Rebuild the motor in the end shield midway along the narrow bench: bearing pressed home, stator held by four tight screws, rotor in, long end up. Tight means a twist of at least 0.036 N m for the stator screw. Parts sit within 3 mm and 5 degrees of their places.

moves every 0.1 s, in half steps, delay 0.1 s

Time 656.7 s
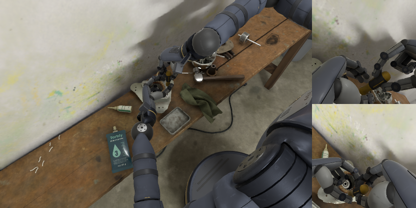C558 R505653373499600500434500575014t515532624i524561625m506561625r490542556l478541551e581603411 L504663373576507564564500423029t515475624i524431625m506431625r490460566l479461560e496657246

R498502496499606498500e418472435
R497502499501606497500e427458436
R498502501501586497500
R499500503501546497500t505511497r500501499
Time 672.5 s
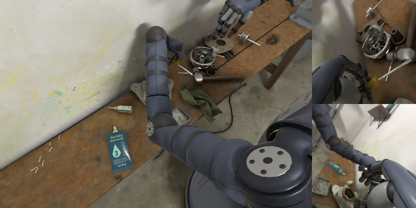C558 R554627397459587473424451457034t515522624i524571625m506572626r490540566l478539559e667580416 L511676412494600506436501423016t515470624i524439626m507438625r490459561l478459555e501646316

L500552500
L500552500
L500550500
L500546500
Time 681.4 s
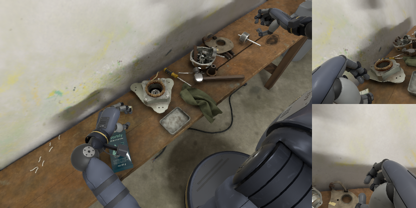C558 R598653436445579529490459591011t518529606i518565608m506543574r490540566l479539560e696586392 L469669339537582544501547412026t515474625i524433626m506433626r490459566l479461560e501659240

R534528518490536502500
R536530517490536502500
R536532517490536502500
R537534515490536502500
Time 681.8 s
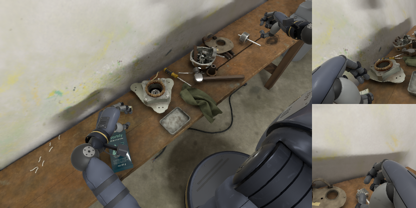C558 R606660441453580537516467593011t518529606i518565608m506543574r490540566l479539560e693589395 L469669339537582544501547412026t515474625i524433626m506433626r490459566l479461560e501659240

R538538512490536502500
R539538514490536502500
R538538512490536502500
R538538512490534502500
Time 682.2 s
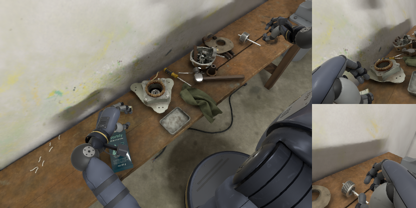C558 R615668444461582542541474588011t518529606i518565608m506543574r490540566l479539560e691594399 L469669339537582544501547412026t515474625i524433626m506433626r490459566l479461560e501659240

R539540514490534502500
R537544515488536503500
R529548518490532502500
R512550523494520502500
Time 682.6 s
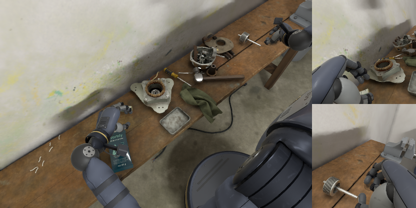C558 R623678447470585544562482576011t518529606i518565608m506543574r490540566l479539560e687598402 L469669339537582544501547412026t515474625i524433626m506433626r490459566l479461560e501659240

R499548522498510501500
R492542521
R492532517499502498500
R495516509
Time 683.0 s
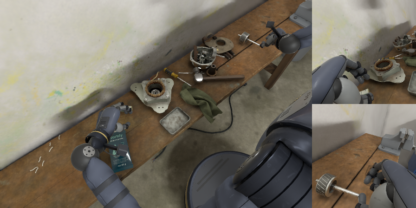C558 R622687452472585545565483574011t518529606i518565608m506543574r490540566l479539560e682605406 L469669339537582544501547412026t515474625i524433626m506433626r490459566l479461560e501659240

R496504502500500500500
hold
R500498500
R499502503
R495514509
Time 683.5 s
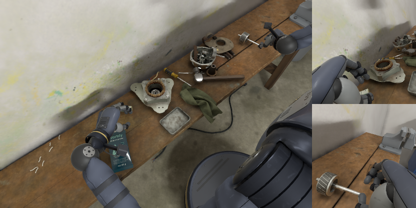C558 R622687452472585545566483574011t518529606i518565608m506543574r490540566l479539560e682605406 L469669339537582544501547412026t515474625i524433626m506433626r490459566l479461560e501659240

R492524512
R492526512
R494524511
R494522511
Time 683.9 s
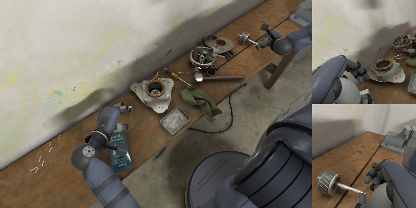C558 R620692454472585545565483574011t518529606i518565608m506543574r490540566l479539560e679609408 L469669339537582544501547412026t515474625i524433626m506433626r490459566l479461560e501659240

R494518511
R493518509
R496514506
R497508503
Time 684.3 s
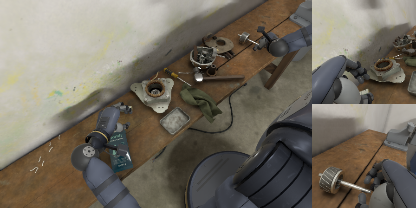C558 R619696457472585545565483574011t518529606i518565608m506543574r490540566l479539560e677612409 L469669339537582544501547412026t515474625i524433626m506433626r490459566l479461560e501659240

hold
hold
Rt500503500i500497500
Rt500505500i501495500
hold
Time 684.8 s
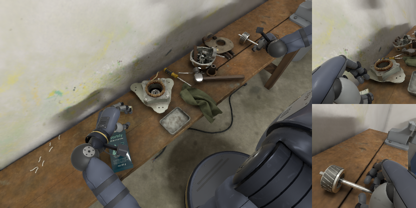C558 R618697457472585545565483574009t518530607i518564608m506543574r490540566l479539560e677612409 L469669339537582544501547412026t515474625i524433626m506433626r490459566l479461560e501659240

Ri501495500
Rt500502500i500495500
Ri500495500
Rt500502500i500495500
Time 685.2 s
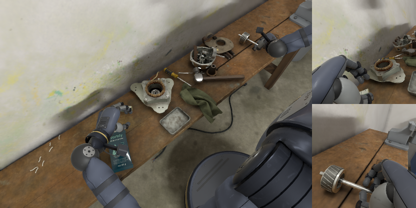C558 R618697457472585545565483574001t518534607i519557608m506543574r490540566l479539560e677612409 L469669339537582544501547412026t515474625i524433626m506433626r490459566l479461560e501659240

Rt500498500i501495500
Rt500504497i501495497m500500499r500500499l500500499
R500500500t502513492i503488491m500500497r500500497l500500497
Rt503521487i504484486
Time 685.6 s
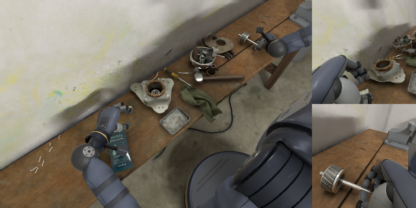C558 R619697457472585545565483574000t518534606i519554608m506543574r490540566l479539559e677612409 L469669339537582544501547412026t515474625i524433626m506433626r490459566l479461560e501659240

Ri504484487m500500497r500500497l501501497
Rt502521488i504482487m500500497r500500497l501501498
Rt502518490i504484489m500500497l501501498
Rt501513493i502487492m500500497r500500497l500500498
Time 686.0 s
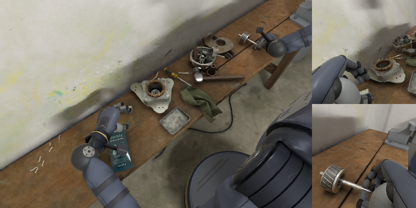C558 R619697457473585545565483574000t518536606i519554608m507544570r490540562l479540555e677612409 L469669339537582544501547412026t515474625i524433626m506433626r490459566l479461560e501659240

Rt501509495i502491494m500500497l500500498
R500490500492502492500m500500497r500501497l500500498
R497480499483504481500t501511494i501489493m500500497r500501497l500501498
R496474500478504475500t502514492i502487491m500500497l500501498
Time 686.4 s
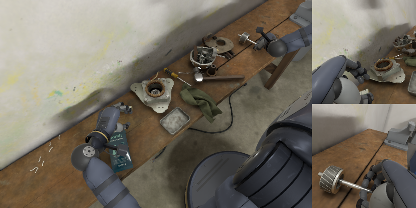C558 R619696457477588542566483573000t518536606i520554608m507544566r490541559l479540553e676611409 L469669339537582544501547412026t515474625i524433626m506433626r490459566l479461560e501659240

R496472500478502470500m500501498r500501498
R494474502484498468500t502515492i502486490m500501498l500501499
R495476504490494465500m500501499r499501499e475500517
R493480505496492465500r499502499
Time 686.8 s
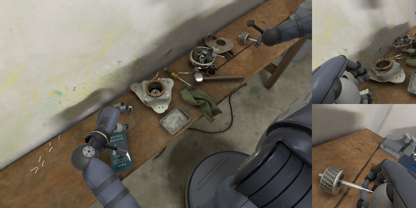C558 R618691457498596529561478576000t518536606i519554608m507545563r490542556l478542551e672611412 L469669339537582544501547412026t515474625i524433626m506433626r490459566l479461560e501659240

R493482505502490464500t502516490i503484488
R493486503505488465500t502518489i503482486
R493486503505486465500t502520487i504480484
R495488504506484467500
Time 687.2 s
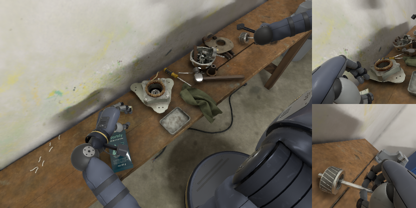C558 R618687458520593531547463580000t518536606i519554609m507545563r490543556l478542551e666614415 L469669339537582544501547412026t515474625i524433626m506433626r490459566l479461560e501659240

R493488505506482467500
R493488505506482467500t503519488
R493490505504482468500
R492490506504482468500
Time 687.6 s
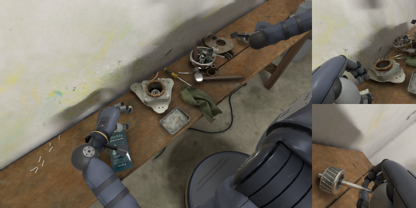C558 R617684459538584538526451583000t518536606i519554609m507545563r490543556l478542551e662616417 L469669339537582544501547412026t515474625i524433626m506433626r490459566l479461560e501659240

R492490506502480469500
R492490508503478471500
R492490506503478471500
R492488506501476471500
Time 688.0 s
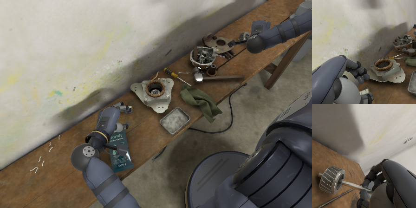C558 R616682461550573546501447585000t518536606i519554609m507545563r490543556l478542551e659616417 L469669339537582544501547412026t515474625i524433626m506433626r490459566l479461560e501659240

R490488507499476472500e498486505
R490488507499476472500
R490488507500474474500
R492490508498474475500
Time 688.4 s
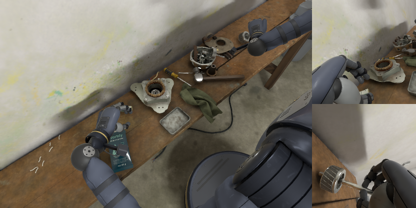C558 R614679463556562555474450583000t518536606i519554608m507545563r490543556l478542551e659614418 L469669339537582544501547412026t515474625i524433626m506433626r490459566l479461560e501659240

R492490508496474476500
R492490506496472476500
R490490507496472476500
R490492507494472476500
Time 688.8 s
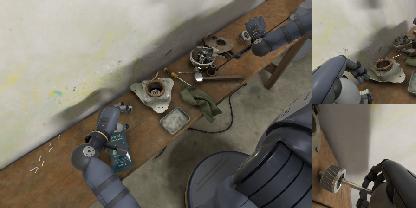C558 R612677465555553565450459576000t518536606i519554608m507545563r490543556l478542551e663611417 L469669339537582544501547412026t515474625i524433626m506433626r490459566l479461560e501659240

R492494508492470477500
R491494508491470480500
R491494508491470480500
R491494508491470480500
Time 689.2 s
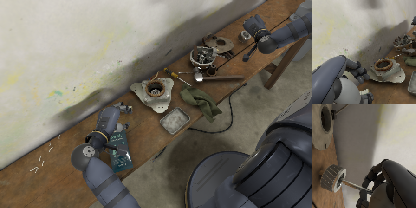C558 R609676467548548573429473565000t518536606i519554608m507545563r490543556l478542551e668607415 L469669339537582544501547412026t515474625i524433626m506433626r490459566l479461560e501659240

R491496508490468481500
R491496508488468483500
R492496508488470483500
R492490506488470483500
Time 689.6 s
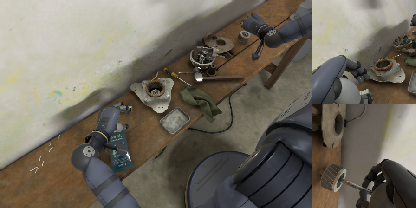C558 R607675469537548580413489548000t518536606i519554608m507545563r490543556l478542551e674603412 L469669339537582544501547412026t515474625i524433626m506433626r490459566l479461560e501659240

R492480508489472485500
R495456504492478492500
R498434501497484499500
R499444498500490500500
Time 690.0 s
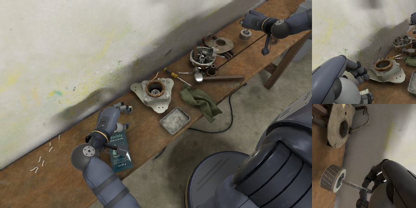C558 R605669471527550582405500531000t519536606i519554608m507545563r490543556l478542551e682599407 L469669339537582544501547412026t515474625i524433626m506433626r490459566l479461560e501659240

hold
R499496498
hold
R502494499
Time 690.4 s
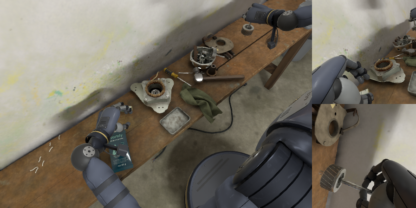C558 R605664470525550583404500528000t519536606i519554608m507545563r490543556l478542551e684598406 L469669339537582544501547412026t515474625i524433626m506433626r490459566l479461560e501659240

R502468499498496501500
R501436497498490501500
R498418496500488500500
R494416492500486500500
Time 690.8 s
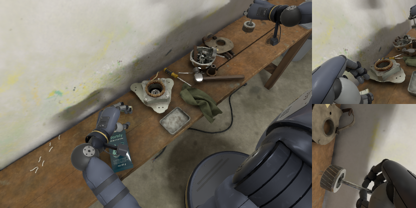C558 R605656470521550584403500524000t519536606i519554608m507545563r490543556l478542551e689596401 L469669339537582544501547412026t515474625i524433626m506433626r490459566l479461560e501659240

R479420481500484500500
R461430471500482500500
R443452457500484500500
R430474447500484500500t502519489i505480483
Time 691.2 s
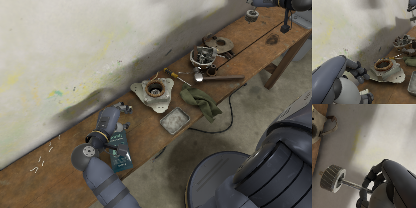C558 R599640466511550586401500512000t519536606i519554608m507545563r490543556l478542551e691595398 L469669339537582544501547412026t515474625i524433626m506433626r490459566l479461560e501659240

R421490442500486500500
R421496442501486502500
R420498441498486501500e451502547
R422498440498488501500e443500550
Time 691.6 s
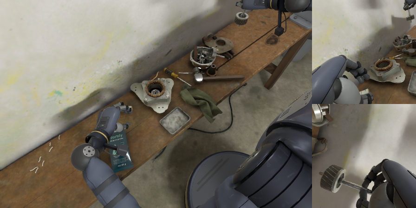C558 R582639454501550587400500502000t519536606i519554608m507545563r490543556l478542551e682596407 L469669339537582544501547412026t515474625i524433626m506433626r490459566l479461560e501658240

R421496442500488500500e436498549
R421498442500486500500e431498547
R420498441500486500500
R420498441500486500500
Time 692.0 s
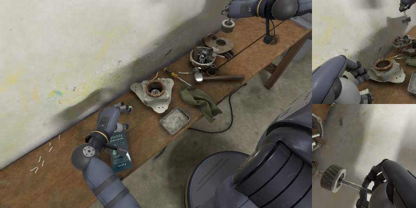C558 R565639442493550586400500492000t518536606i519554608m507545563r490543556l478542551e667596417 L469669339537582544501547412026t515474625i524433626m506433626r490459566l479461560e501659240

R420498441500486500500
R421496442500486500500
R421496442500488500500
R423498442498488501500e407500522
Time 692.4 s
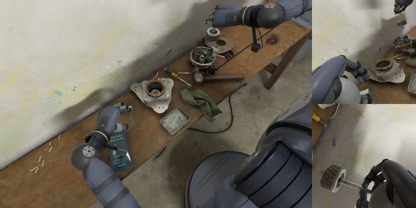C558 R547638429484550585402500482000t518536606i519554608m507545563r490543556l478542551e648598424 L469669339537582544501547412026t515474625i524433626m506433626r490459566l479461560e501659240

R421498442498486501500e407496516
R421496442500486500500
R423498442500486500500
R425500443500486500500 L500498500
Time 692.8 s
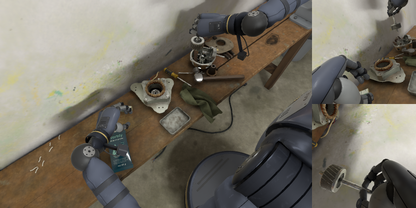C558 R530639417476550583404500473000t518536606i519554608m507545563r490543556l478542551e628598427 L469669339537582544501547412026t515474625i524433626m506433626r490459566l479461560e501659240

R431506445500488500500e417506494
R434508448500490500500e419508489
R438512451500492500500e427512488
R443516453500492500500e432516483
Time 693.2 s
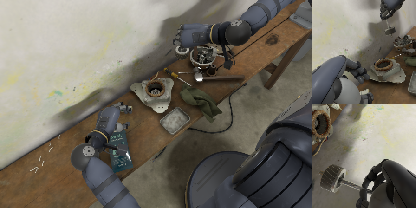C558 R514640405470550581406500465000t518536606i519554608m507545563r490543556l478542551e610600424 L469669339537582544501547412026t515474625i524433626m506433626r490459566l479461560e501659241

R449520457499494503500e438514481
R451522458499494503500
R454522459
R454524459500496500500
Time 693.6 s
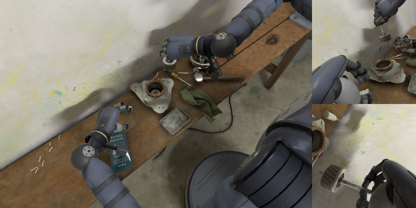C558 R503645396466550580408499461000t518536606i519554608m507545563r490543556l478542551e598604420 L469669339537582544501547412026t515474625i524433626m506433626r490459566l479461560e501659240

R454522459500494500500
R454524459500494500500
R464526467500496500500e459516474
R475532476e472520480
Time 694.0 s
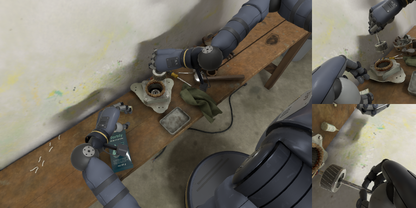C558 R493651387464550579409500458000t519536606i519554608m507545563r490543556l478542551e587609414 L469669339537582544501547412026t515474625i524433626m506433626r490459566l479461560e501659240

R488532488e486520487
R498530494e498518494
R502518499e498510496
hold
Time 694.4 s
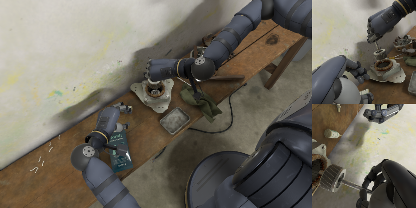C558 R490658385464550579409500458000t519536606i519554608m507545563r490543556l478542551e585613412 L469669339537582544501547412026t515474625i524433626m506433626r490459566l479461560e501659240

hold
hold
R502498499
R502502499503498501500
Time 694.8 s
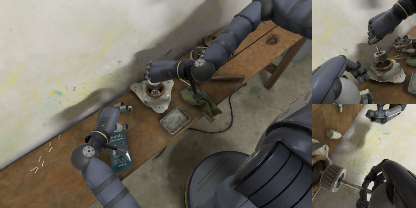C558 R490658385463550579409500458000t519536606i519554608m507545563r490543556l478542551e585613412 L469669339537582544501547412026t515474625i524433626m506433626r490459566l479461560e501659240

R501508497510500502500
R503514497512500502500
R502516495507500501500
R502516499t501519489i505480482
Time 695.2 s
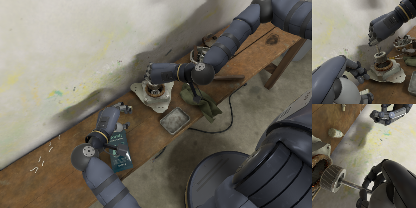C558 R491661385462544581410501457000t519536606i519554608m507545563r490543556l478542551e585615411 L469669339537582544501547412026t515474625i524433626m506433626r490459566l479461560e501659240

R502516499
R502516499
R502516499
R500512500
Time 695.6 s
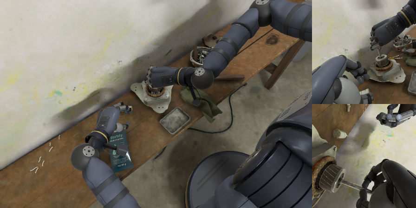C558 R491665385462544582409501458000t518536606i519554608m507545563r490543556l478542551e585618410 L469669339537582544501547412026t515474625i524433626m506433626r490459566l479461560e501659240

hold
hold
hold
R502504499503500501500
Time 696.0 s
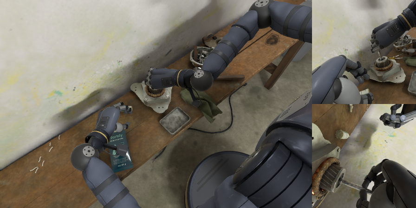C558 R490666385462544582409501458000t518536606i519554608m507545563r490543556l478542551e585618410 L469669339537582544501547412026t515474625i524433626m506433626r490459566l479461560e501659240

R502508499506500504500
R501506497
hold
hold
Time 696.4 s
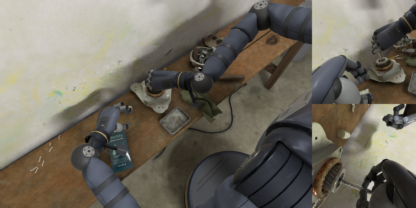C558 R490667385462541583409501458000t518536606i519554608m507545563r490543556l478542551e585620409 L469669339537582544501547412026t515474625i524433626m506433626r490459566l479461560e501659240

hold
R502502499
R502508499503500501500
R502510499
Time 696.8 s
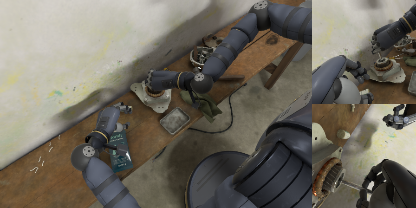C558 R491668385462541583409501458000t518536606i519554608m507545563r490543556l478542551e585621409 L469669339537582544501547412026t515474625i524433626m506433626r490459566l479461560e501659240

R502510499e497500499
hold
hold
hold
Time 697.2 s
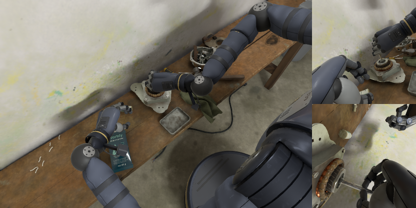C558 R491669385461540583409500458000t518536606i519554608m507545563r490543556l478542551e584621409 L469669339537582544501547412026t515474625i524433626m506433626r490459566l479461560e501659240

R500500500
R500496500
R502494499
R502492499
